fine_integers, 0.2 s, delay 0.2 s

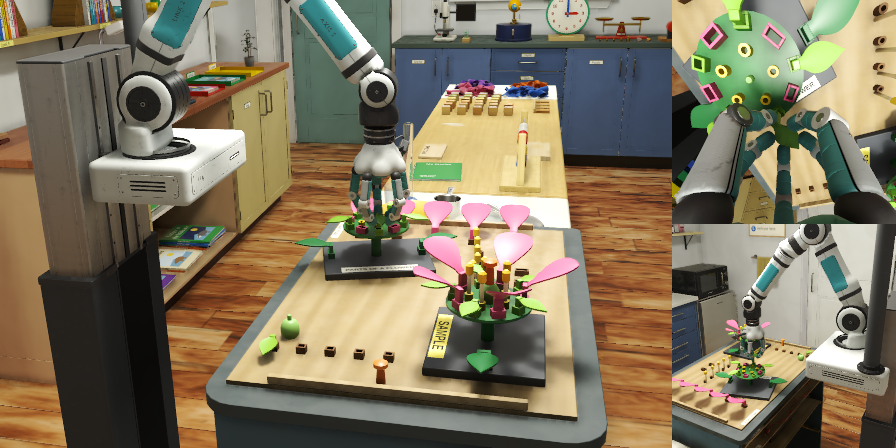R 497 50 138, 0 0 -100, 28 -96 0, 37, tips 0 -26 147, 18 -6 144, 16 21 147, -16 22 147, -18 -6 144. Base. Camera 770 -1396 634, -23 92 -33, 97 23 -3
49719,4954,13783,-31070,-4461,48,3743,0,-2643,14703,1797,-554,14354,1590,2117,14687,-1634,2180,14671,-1827,-609,14408,0,0,0

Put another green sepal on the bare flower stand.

49697,4785,13756,-31072,-4462,124,2272,0,-2014,14448,1666,-545,14291,834,1585,14313,-956,1636,14357,-1666,-517,14286,-14,-17,-1
